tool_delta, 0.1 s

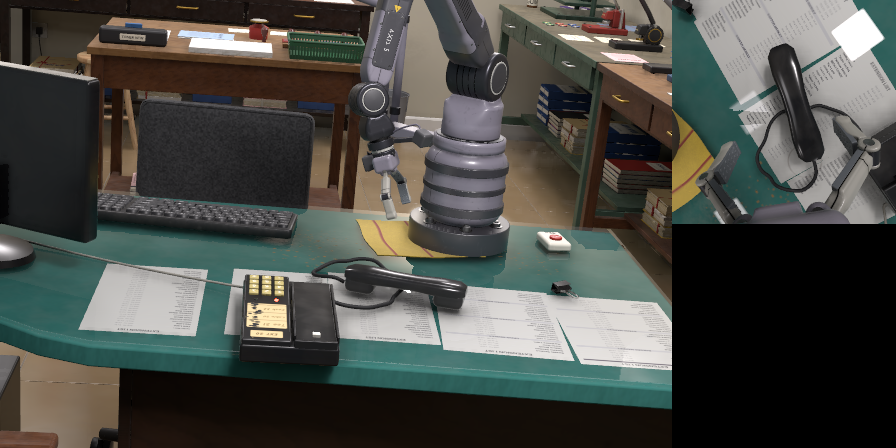R 157 557 1842, 36 93 -11, -29 0 -96, 92. Camera 1474, 3 30 95, 100 -8 0

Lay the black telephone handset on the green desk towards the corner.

done
